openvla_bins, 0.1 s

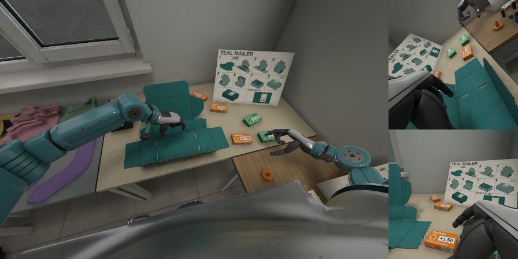R 326 60 553, -71 33 62, 1 -88 48, 48, tips 15 4 125, 15 90 126, 6 43 74. L -90 11 570, 0 56 83, -87 41 -28, 53, tips 15 0 124, 15 -94 126, 7 -44 74. Base. Head -13 56. Camera 617, 0 -56 -83

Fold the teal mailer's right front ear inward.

112 130 133 129 122 123 128 128 128 128 128 128 128 128 128 128 127 128 128 128 128 129 145 128 128 128 128 128 128 128 128 128 128 128 128 128 128
